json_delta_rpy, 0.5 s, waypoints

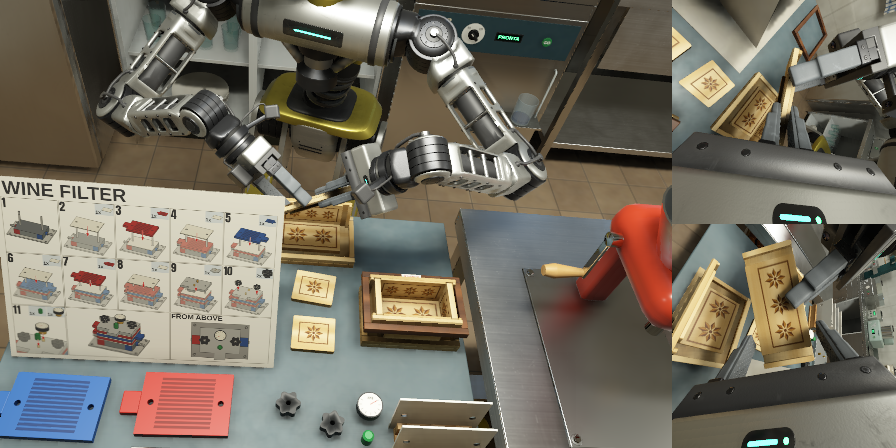R 419 67 172, 18 83 -53, 42 42 81, 84. L 401 117 188, -5 -71 -70, -61 -54 59, 11. Base. Camera 1053 222 883, -65 -8 -76, -25 96 12

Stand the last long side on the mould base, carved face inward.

{"right": {"position": {"x": -3.8, "y": -20.6, "z": 10.6}, "rotation": {"roll": 0.0, "pitch": 0.1, "yaw": 0.0}}, "left": {"position": {"x": 0.1, "y": -0.4, "z": -3.0}, "rotation": {"roll": 0.7, "pitch": -1.0, "yaw": -1.0}, "grip": 0.00}, "base": {"forward": -0.1, "left": 0.0, "turn_left": 0.0}}
